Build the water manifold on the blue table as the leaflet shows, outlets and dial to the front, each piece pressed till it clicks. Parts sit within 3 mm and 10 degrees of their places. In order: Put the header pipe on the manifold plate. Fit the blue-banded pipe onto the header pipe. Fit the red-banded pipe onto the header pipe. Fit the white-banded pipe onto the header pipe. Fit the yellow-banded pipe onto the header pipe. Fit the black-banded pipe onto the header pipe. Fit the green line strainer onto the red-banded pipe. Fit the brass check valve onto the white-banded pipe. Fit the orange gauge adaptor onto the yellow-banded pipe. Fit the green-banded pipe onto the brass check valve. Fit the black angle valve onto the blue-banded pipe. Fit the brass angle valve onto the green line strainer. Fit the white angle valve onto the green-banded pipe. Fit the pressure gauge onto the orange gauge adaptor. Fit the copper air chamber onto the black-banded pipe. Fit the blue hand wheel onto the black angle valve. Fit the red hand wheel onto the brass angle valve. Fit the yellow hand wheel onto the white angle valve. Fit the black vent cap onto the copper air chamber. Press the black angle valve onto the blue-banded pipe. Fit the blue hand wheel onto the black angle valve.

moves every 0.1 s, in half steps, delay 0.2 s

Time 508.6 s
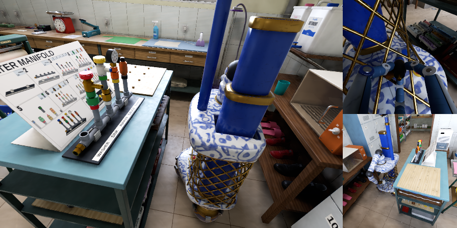C535 R580717445449555433448542574024t500479645i517509646m483510646e606606511

R506498502500512500500
R506500500500512500500
hold
hold
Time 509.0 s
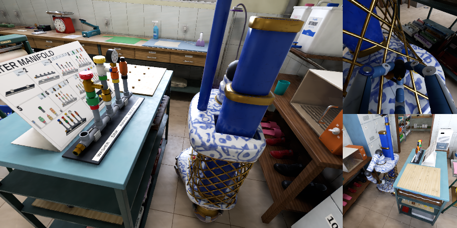C535 R581717446443555439455542579024t500479645i517509646m483510646e613605509

hold
hold
hold
R504494499505502498500e505490504
R509490499508504496500e518482504
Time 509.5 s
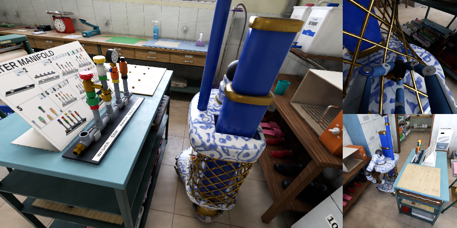C535 R581717446442555440457542580024t500479645i517509646m483510646e615606509

R510488497506504496500e525480501
R508488496504504495500e523482500
R508492503504502495500
R505496508501498498500
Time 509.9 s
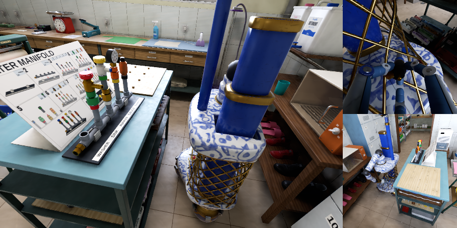C535 R583716445442559444460540583024t500479645i517509646m483510646e618603509

R503498510500496500500
R503498510
R504494506503504497500
R504492501504510495500
